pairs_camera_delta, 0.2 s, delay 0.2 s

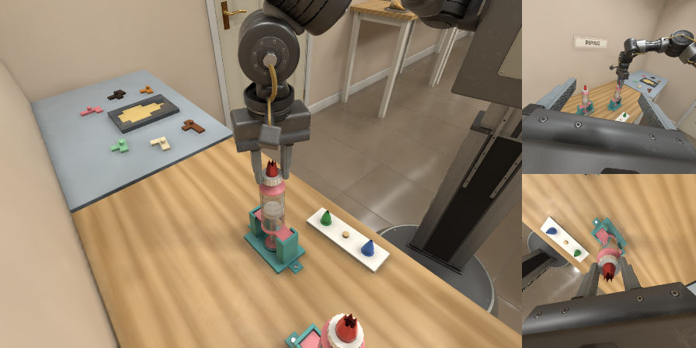R 19 -1 477, 5 74 67, -97 18 -13, 36. L 461 -77 165, -98 -1 20, 16 -60 79, 110. Base. Camera 536, -6 -74 -67

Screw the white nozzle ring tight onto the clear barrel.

R: position x=+0 y=+0 z=+0 rotation rx=+2.6 ry=+35.0 rz=+31.4 grip=-10 | L: position x=+0 y=+0 z=+0 | base forward=+0 left=+0 turn_left=+0.0
